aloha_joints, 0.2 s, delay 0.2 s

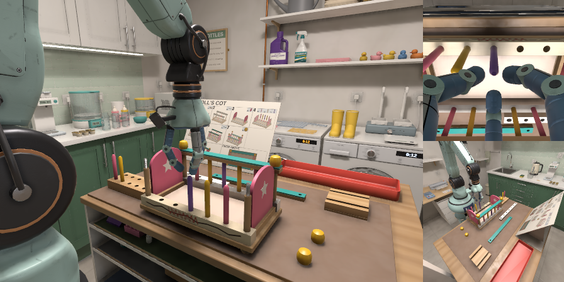R joints 1 -4 132 0 47 -61, 312 -3 169, 0 0 -100, 51 86 0, 22, tips 0 -19 147, 17 10 147, -16 10 146. Torso joints 307. Base. Camera -90 -329 354, 81 54 -24, 55 -84 -1
[0.012, -0.071, 2.297, 0.005, 0.821, -1.057, 0.16, 0.000, -0.019, 0.147, 0.017, 0.010, 0.147, -0.016, 0.010, 0.146, 0.307, 0.000, 0.000, 0.000]

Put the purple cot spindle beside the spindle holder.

[0.009, -0.012, 2.334, 0.005, 0.725, -1.053, 0.00, 0.000, -0.009, 0.147, 0.009, 0.006, 0.147, -0.009, 0.006, 0.146, 0.307, 0.000, 0.000, 0.000]
